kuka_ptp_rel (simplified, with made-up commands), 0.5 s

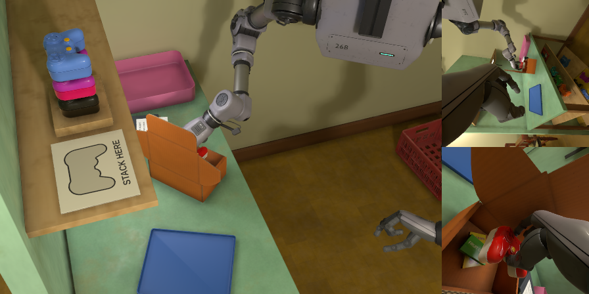R joints -46 29 116 -33 -57 56, 224 -485 136, -10 -44 -89, 91 -39 9, 22, tips 14 21 124, 23 72 125, 5 45 62, -12 43 56, -28 40 51. L joints 18 15 96 88 -105 -118, 479 143 260, 36 -65 -67, 70 66 -27, 17, tips 15 -24 124, 22 -68 126, 5 -43 74, -11 -40 66, -27 -37 60. Torso joints 594. Base. Camera 1319 -41 1382, -66 -20 -72, -29 96 1

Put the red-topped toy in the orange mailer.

R: PTP_REL {A1 4.70, A2 -5.94, A3 -11.52, A4 -5.68, A5 8.23, A6 1.29}
R: GRIP(6.9)
L: GRIP(16.5)
